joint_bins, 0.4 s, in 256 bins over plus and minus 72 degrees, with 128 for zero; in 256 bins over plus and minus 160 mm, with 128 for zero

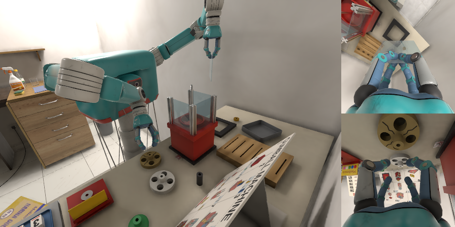R joints 95 32 -103 132 -121 97 -71, 361 -155 97, 52 -32 -79, 84 32 43, 48, tips 0 -31 123, 31 0 123, 0 30 123, -31 0 123. L joints 108 68 -72 95 -64 106 -141, 430 256 385, 0 0 -100, -96 28 0, 1, tips 0 8 122, 8 0 122, 0 -7 122, -7 0 122. Torso joints 491. Base. Camera 760 -479 484, -57 69 -45, 79 61 -7

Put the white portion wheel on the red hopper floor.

129 153 116 124 105 97 88 97 128 128 128 128 128 128 128 128 128 128 128 128 128 128 128 128 128 128 128 0 128 128 128 128 128 128 128 128 128 128 128 128 128 128 128 128
